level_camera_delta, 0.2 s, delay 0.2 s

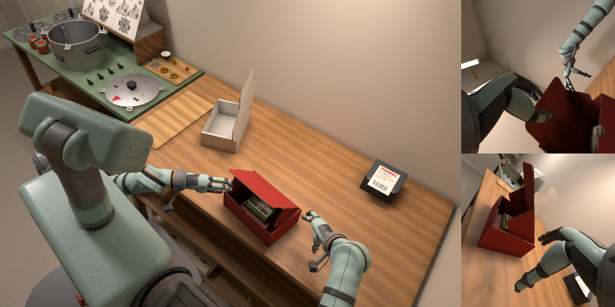R 264 879 480, -8 95 30, -19 -31 93, 81, tips 13 -11 103, 18 89 104, 4 90 106. L 9 795 569, 82 56 15, -57 77 27, 32, tips 13 -17 105, 18 -62 105, 4 -62 105. Base. Camera 1005, 3 75 67, 100 -4 0

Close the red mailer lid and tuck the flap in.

R512519528485509542500t500500500i500499501m500500500 L527485477464499494501t500500500i500500500m500500500 B500500500
